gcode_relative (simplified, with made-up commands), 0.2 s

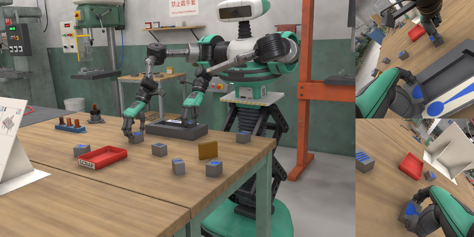R 645 -173 38, 1 -1 -100, 100 -6 1, 43, tips 15 18 124, 24 76 126, 6 76 125, -9 41 57, -21 41 53. L 453 -31 59, -1 0 -100, -99 -12 1, 44, tips 16 -16 125, 24 -75 125, 7 -75 126, -10 -43 56, -22 -42 51. Base. Camera 1547 879 444, -72 -65 -25, -66 75 -5

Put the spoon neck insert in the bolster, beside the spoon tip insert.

T1 G91 G1 X0.0 Y0.0 Z0.0 A0.0 B0.0 C0.0 S28.3
T1 M100 (ring) -0.9 1.2 -1.1
T1 M100 (little) -0.5 1.4 -2.5
T2 G91 G1 X0.1 Y0.0 Z2.0 A0.0 B0.0 C0.0 S44.2
T2 M100 (thumb) -1.9 25.3 5.0
T2 M100 (index) 1.8 -13.2 2.1
T2 M100 (middle) 0.2 -13.2 3.1
